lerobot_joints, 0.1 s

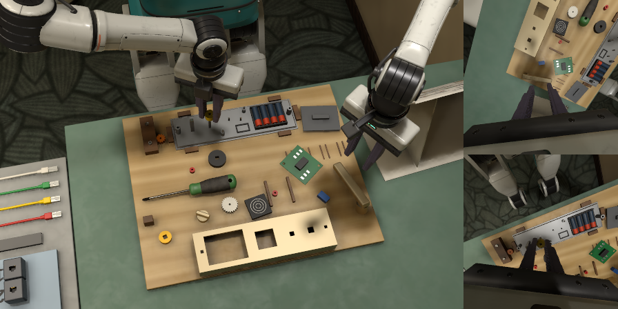R joints 108 17 -110 114 -79 70 -58, 349 -32 878, 0 0 -100, 50 87 0, 21. L joints 108 36 -107 78 -74 87 -17, 544 231 949, 0 0 -100, -83 -56 0, 34. Torso joints 321. Base. Camera 957 -140 1904, -43 12 -89, 21 98 3
{"right_j1.pos": 108.5, "right_j2.pos": 17.5, "right_j3.pos": -109.9, "right_j4.pos": 114.3, "right_j5.pos": -79.2, "right_j6.pos": 70.3, "right_j7.pos": -58.1, "right_grip.pos": 16, "left_j1.pos": 107.6, "left_j2.pos": 35.9, "left_j3.pos": -107.0, "left_j4.pos": 78.0, "left_j5.pos": -74.5, "left_j6.pos": 86.9, "left_j7.pos": -16.5, "left_grip.pos": 27, "t1.pos": 321.0, "forward.pos": 0.0, "left.pos": 0.0, "turn_left.pos": 0.0}

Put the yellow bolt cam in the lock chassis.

{"right_j1.pos": 108.4, "right_j2.pos": 17.4, "right_j3.pos": -110.0, "right_j4.pos": 114.3, "right_j5.pos": -79.4, "right_j6.pos": 70.2, "right_j7.pos": -58.1, "right_grip.pos": 9, "left_j1.pos": 107.6, "left_j2.pos": 35.9, "left_j3.pos": -107.0, "left_j4.pos": 78.0, "left_j5.pos": -74.5, "left_j6.pos": 86.9, "left_j7.pos": -16.5, "left_grip.pos": 27, "t1.pos": 321.0, "forward.pos": 0.0, "left.pos": 0.0, "turn_left.pos": 0.0}
